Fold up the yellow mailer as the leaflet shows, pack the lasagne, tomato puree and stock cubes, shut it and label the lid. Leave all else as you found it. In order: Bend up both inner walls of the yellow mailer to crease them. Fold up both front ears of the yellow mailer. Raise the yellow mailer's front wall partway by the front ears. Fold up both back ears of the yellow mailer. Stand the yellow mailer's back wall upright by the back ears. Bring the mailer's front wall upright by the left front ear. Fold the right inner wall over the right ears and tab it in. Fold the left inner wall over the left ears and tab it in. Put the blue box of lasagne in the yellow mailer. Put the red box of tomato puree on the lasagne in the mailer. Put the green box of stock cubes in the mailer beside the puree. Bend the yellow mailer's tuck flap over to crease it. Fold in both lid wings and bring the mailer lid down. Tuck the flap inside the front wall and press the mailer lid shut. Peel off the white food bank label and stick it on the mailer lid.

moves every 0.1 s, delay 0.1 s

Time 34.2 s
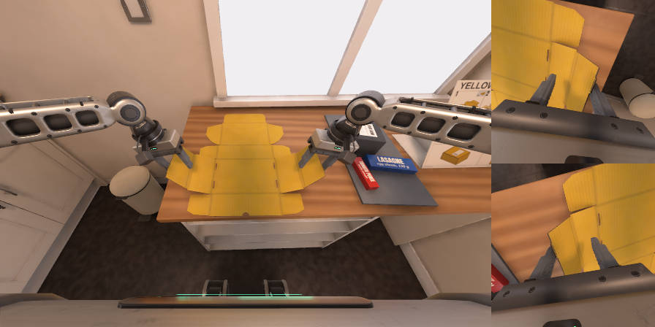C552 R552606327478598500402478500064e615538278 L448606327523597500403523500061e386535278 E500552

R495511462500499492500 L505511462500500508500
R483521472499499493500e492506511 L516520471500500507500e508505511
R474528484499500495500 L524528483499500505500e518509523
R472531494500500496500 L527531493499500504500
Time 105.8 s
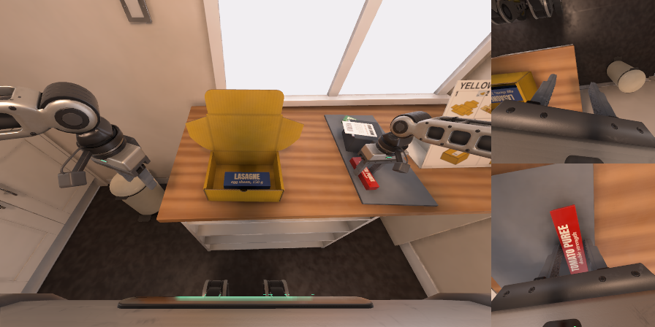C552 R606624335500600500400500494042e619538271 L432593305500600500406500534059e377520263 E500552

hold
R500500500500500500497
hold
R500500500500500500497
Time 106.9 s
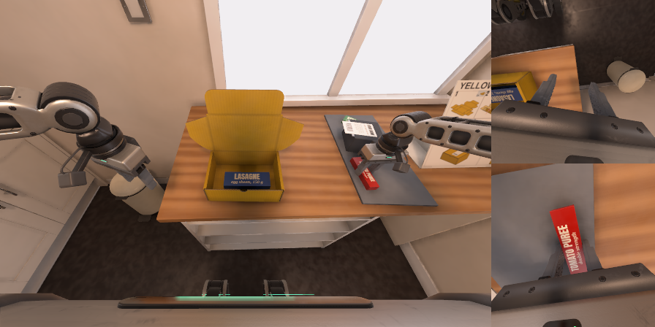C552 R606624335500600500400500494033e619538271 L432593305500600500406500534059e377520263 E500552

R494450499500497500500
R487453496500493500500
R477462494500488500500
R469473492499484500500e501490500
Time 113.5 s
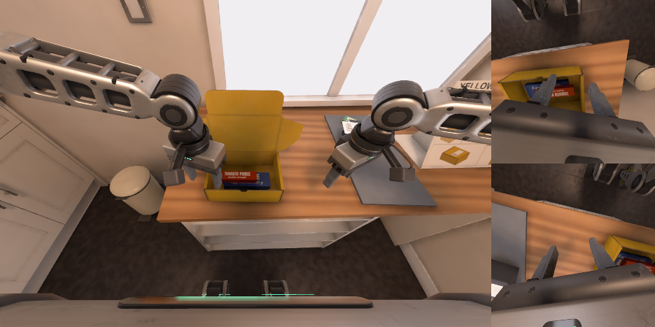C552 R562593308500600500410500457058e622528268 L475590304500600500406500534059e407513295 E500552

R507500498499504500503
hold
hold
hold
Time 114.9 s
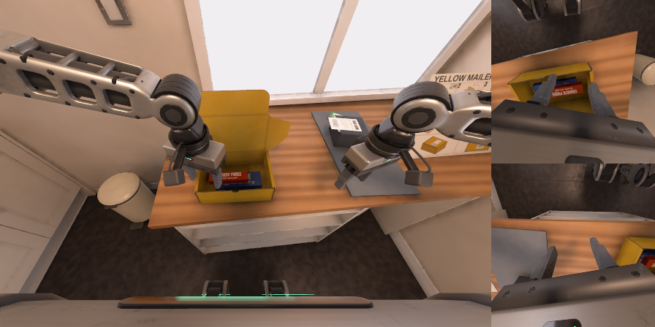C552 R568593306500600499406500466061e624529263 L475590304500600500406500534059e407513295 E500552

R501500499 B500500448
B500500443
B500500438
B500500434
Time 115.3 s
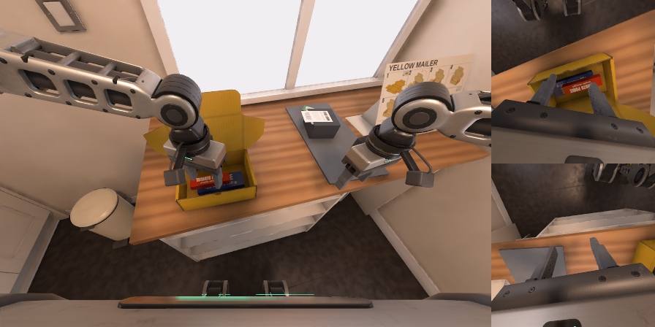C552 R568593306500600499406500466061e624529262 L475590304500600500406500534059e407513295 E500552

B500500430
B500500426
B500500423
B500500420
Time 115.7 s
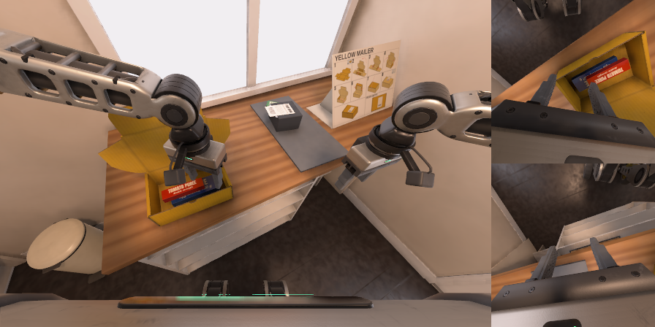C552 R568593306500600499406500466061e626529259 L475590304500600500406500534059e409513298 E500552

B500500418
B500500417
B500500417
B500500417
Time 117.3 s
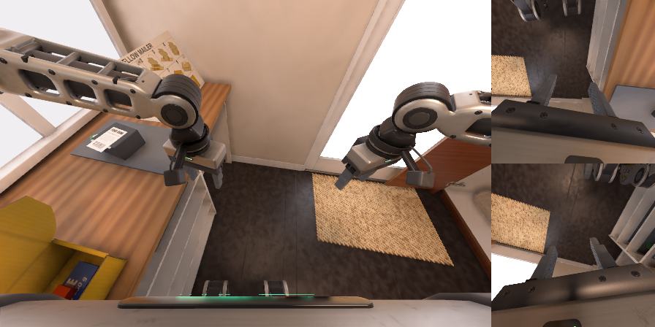C552 R568593306500600499406500466061e624529262 L475590304500600500406500534059e407513295 E500552

B500500462
B500500469
B500500475
R499500501 B500500482
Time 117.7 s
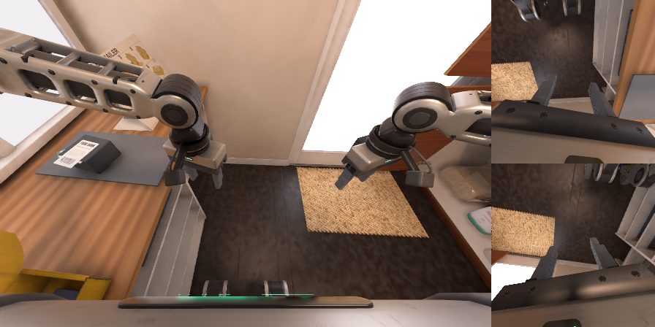C552 R568593306500600499406500466061e624529263 L475590304500600500406500534059e407513295 E500552

L499500500 B500500489
hold
hold
hold
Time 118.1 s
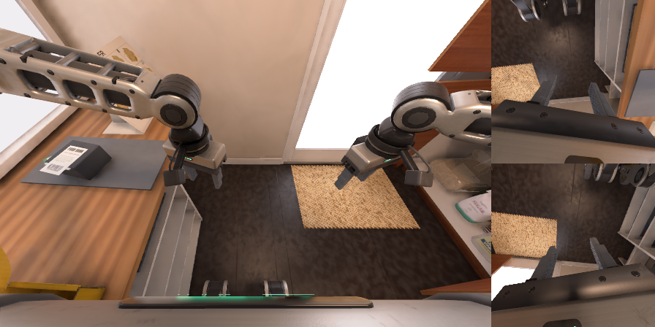C552 R568593306500600499406500466061e624529263 L475590304500600500406500534059e407513295 E500552

hold
hold
B506500500
B517500500
B530500500
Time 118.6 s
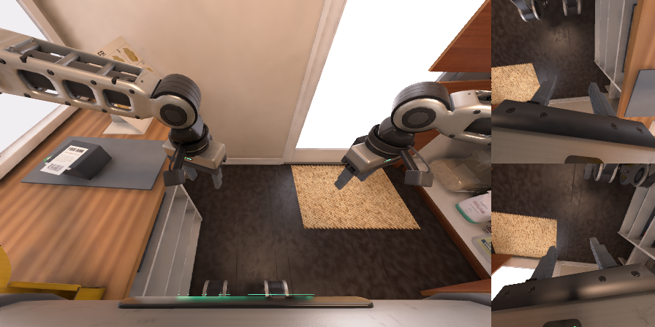C552 R568593306500600499406500466061e624529263 L475590304500600500406500534059e407513296 E500552

B541500500
B550500500
B557500500
B562500501
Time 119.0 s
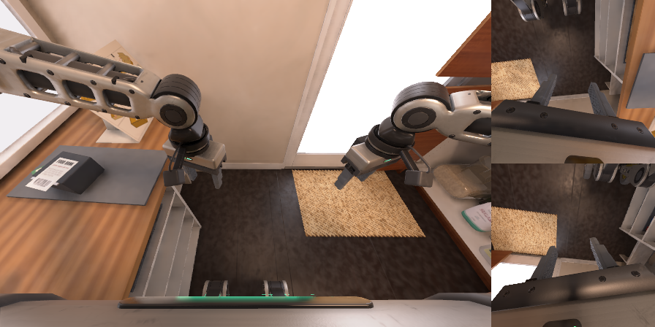C552 R568593306500600499406500466061e624529266 L475590304500600500406500534059e407513298 E500552

B564500501
B564500500
B561500500
B556500500
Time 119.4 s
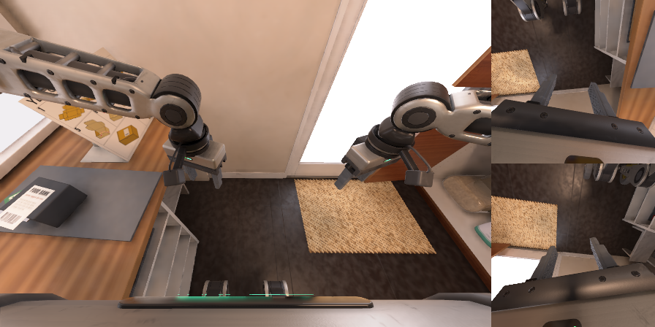C552 R568593306500600499406500466061e624529263 L475590304500600500406500534059e407513295 E500552

B548500500
B539500500
B529500500
B517500500
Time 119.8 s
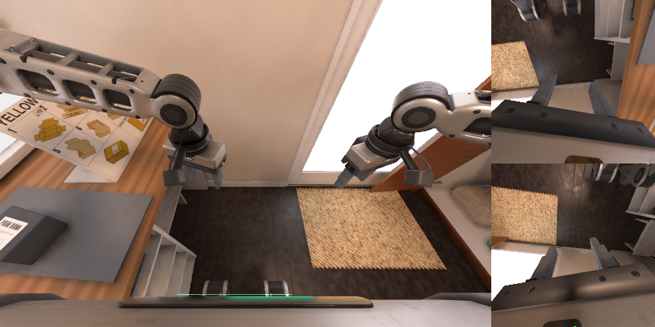C552 R568593306500600499406500466061e624529262 L475590304500600500406500534059e407513295 E500552

hold
hold
hold
hold
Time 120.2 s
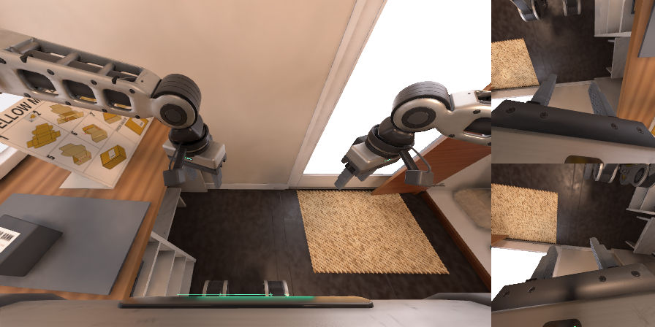C552 R568593306500600499406500466061e624529263 L475590304500600500406500534059e407513295 E500552

hold
hold
L480510499500495500500
L460519498501491500503
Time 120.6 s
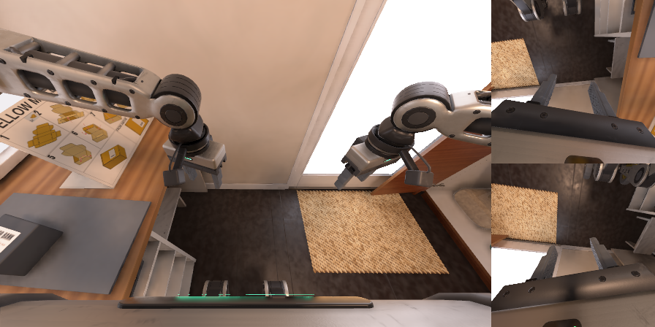C552 R568593306500600499406500466061e624529263 L475590304500600500406500534059e407513295 E500552

L451518497501490500500
L450511498501489500503
L449506498501489501500e461505459
L448502497501489501500e465505455
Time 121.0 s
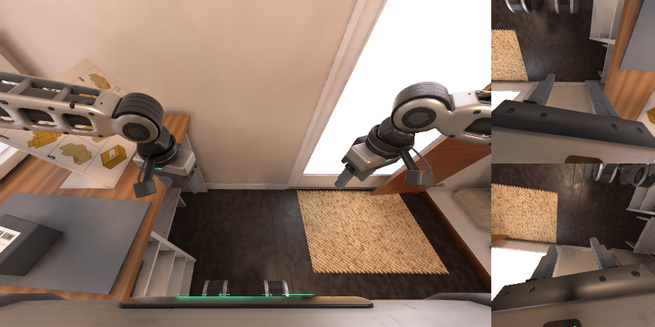C552 R568593306500600499406500466061e624529263 L456597303500600501402500519065e390518283 E500552

L448500496501489501500e467508451
L448499495501490501505e472512449
L449500494501490500500e477519446
L449500493500489500503
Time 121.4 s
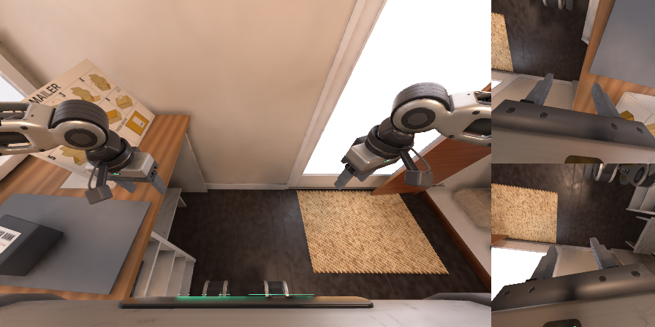C552 R568593306500600499406500466061e624529263 L433598302499600503400499503070e376522261 E500552

L448500492500489501500
L448500492501489501500
L448500492501489501500
L449500492501489501505
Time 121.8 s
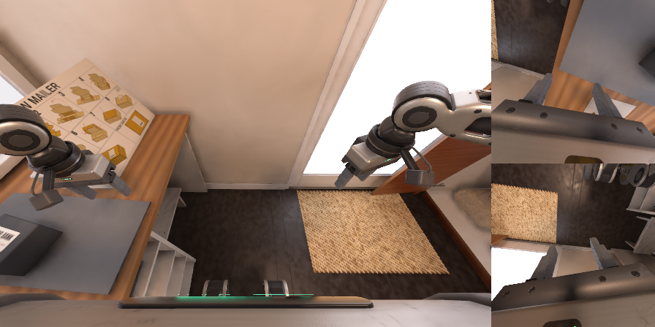C552 R568593306500600499406500466061e624529263 L410597298499600503401499487073e370530238 E500552

L449500492501489501500
L448500492501490501503
L448500492501490501500
L449500492500489501500e504509482
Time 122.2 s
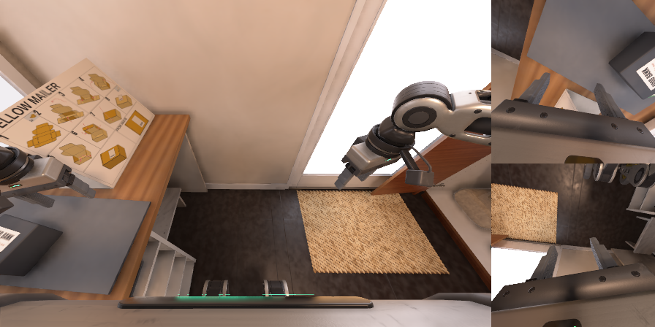C552 R568593306500600499406500466061e624529263 L390597295498600504404499472081e371535222 E500552

L449500492500489501500
L449500492501489501505
L449500492501489501500
L448500492501490500500
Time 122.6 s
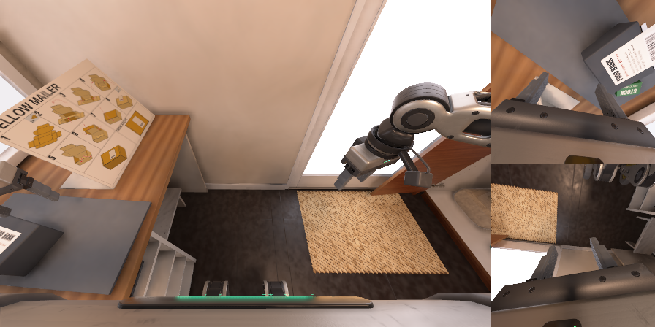C552 R568593306500600499406500466061e624529263 L365598291496600505411499455086e373538216 E500552

L448501492501490500500e499502504
L449503492501489501505
L450507492501489501500
L450510493501489501503
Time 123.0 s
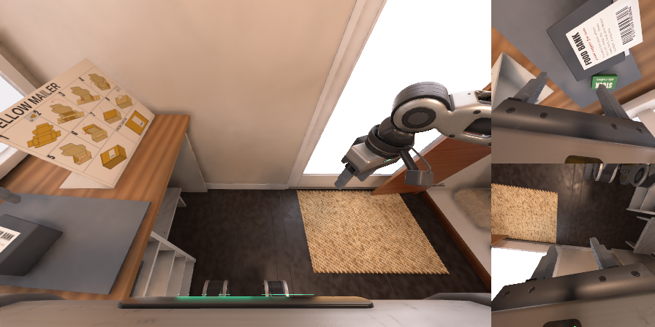C552 R568593306500600499406500466061e624529263 L342598287496600506419500442091e372538217 E500552

L450513493501489501500
L454513494501490501500
L471508496
L490502499500498501500
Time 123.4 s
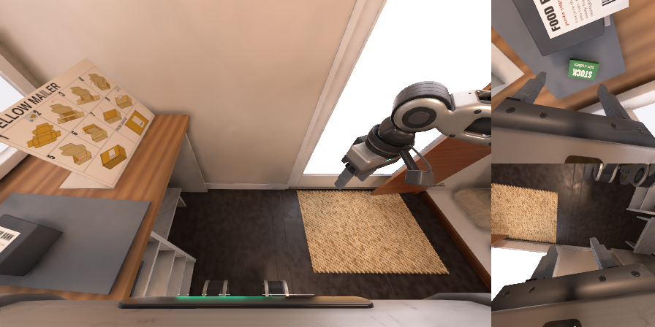C552 R568593306500600499406500466061e624529263 L321603283495600506429501429094e371534226 E500552

hold
L501500501500500501503
hold
hold
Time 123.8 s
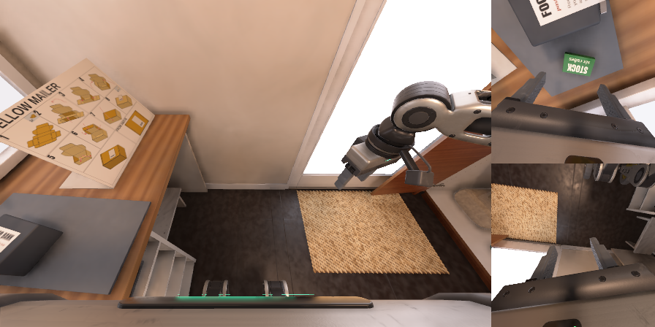C552 R568593306500600499406500466061e624529263 L318603283494600506431500428095e370534228 E500552

hold
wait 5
L499517496500498500500
L497533493500496500500
L496540494500496500500
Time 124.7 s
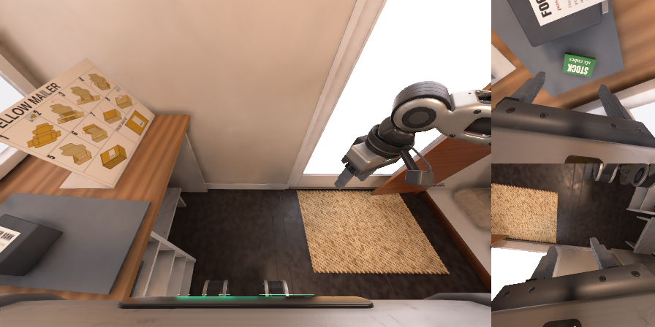C552 R568593306500600499406500466061e624529263 L318606282493600506431500427097e370534228 E500552

L498538497
L499529499
L499520500
L500510500
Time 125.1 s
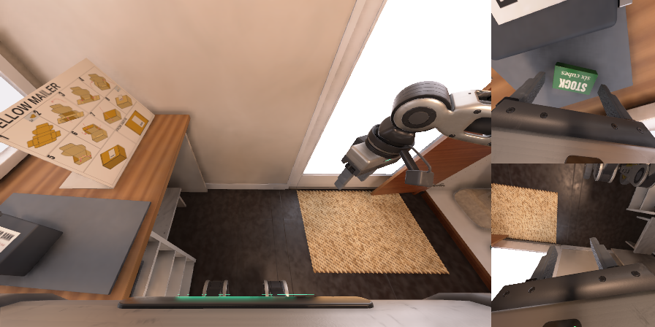C552 R568593306500600499406500466061e624529263 L317622280493600506434500425097e370532237 E500552

L500503500
hold
hold
L500500500500500500497
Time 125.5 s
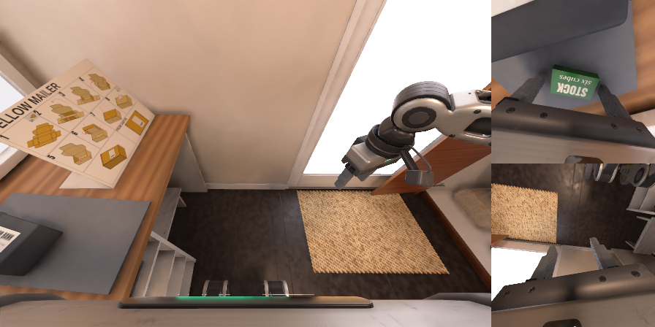C552 R568593306500600499406500466061e624529263 L317625280493600506434500425097e371532240 E500552

hold
L500500500500500500497
hold
L500500500500500500497
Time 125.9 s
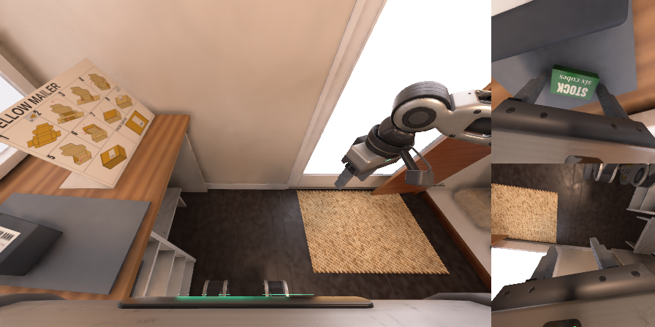C552 R568593306500600499406500466061e624529263 L317625280493600506434500425091e371532240 E500552

hold
L500500500500500500497
hold
L500500500500500500497
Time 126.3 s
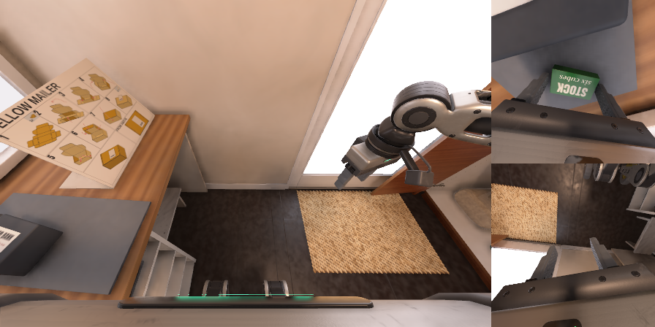C552 R568593306500600499406500466061e624529263 L317625280493600506434500425085e371532240 E500552

hold
L500500500500500500497
hold
L500500500500500500497
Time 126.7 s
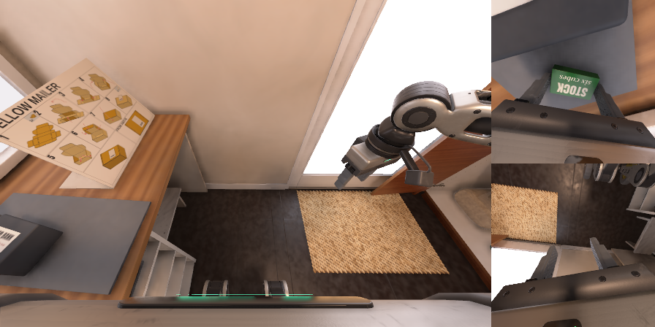C552 R568593306500600499406500466061e624529263 L317625280493600506434500425079e371532240 E500552

hold
L501500500500500500497
hold
L500500500500500500497
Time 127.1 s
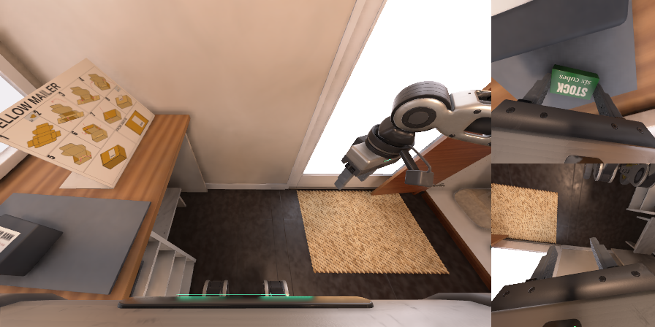C552 R568593306500600499406500466061e624529263 L317625280493600506434500425074e371532240 E500552

hold
hold
hold
L501480501500500499500
L502459501
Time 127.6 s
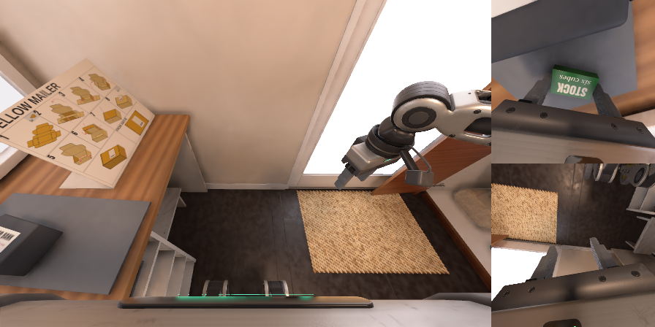C552 R568593306500600499406500466061e624529263 L318624280493600506434500425073e371532240 E500552

L506451501500502500500e500502463
L514453502500506501500e501501468
L527461504500511500500
L539471506500516500500
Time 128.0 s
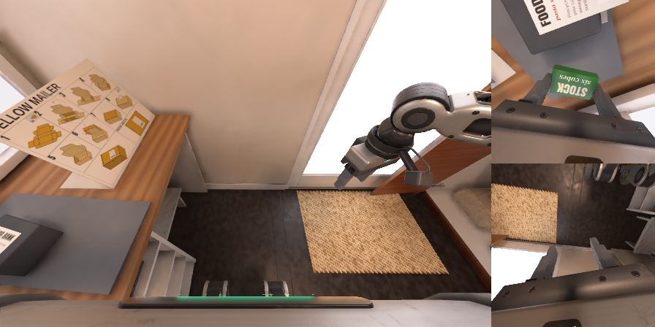C552 R568593306500600499406500466061e624529263 L322604282494600507429500429073e371534225 E500552

L547482509499518500500
L551491510499519500500
L553497510500519500500
L554500509500519499500e502502492
